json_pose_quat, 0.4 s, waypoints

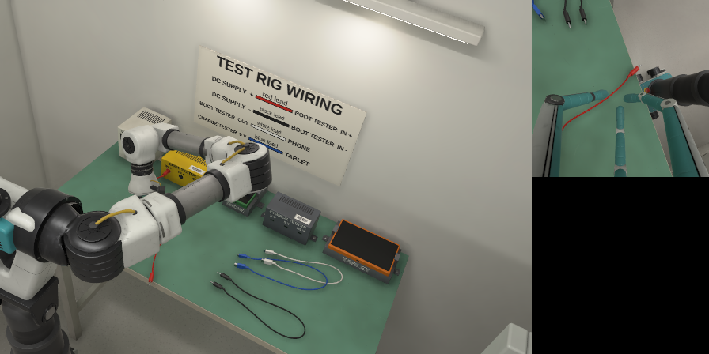R 361 -109 79, -27 -27 -93, -62 78 -5, 26, tips 0 -31 199, 12 6 200, -11 6 200. Base. Camera -438 -610 1233, 71 18 -68, 37 -91 16
{"arm": {"position": [0.361, -0.109, 0.079], "rotation": [0.174, 0.320, -0.927, 0.085], "gripper": 0.026, "thumb": [0.000, -0.031, 0.199], "index": [0.012, 0.006, 0.200], "middle": [-0.011, 0.006, 0.200]}, "base": [0.000, 0.000, 0.000]}

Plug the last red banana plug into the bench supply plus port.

{"arm": {"position": [0.311, -0.129, 0.062], "rotation": [0.130, 0.162, -0.978, 0.020], "gripper": 0.025, "thumb": [0.000, -0.030, 0.199], "index": [0.011, 0.007, 0.199], "middle": [-0.012, 0.007, 0.199]}}
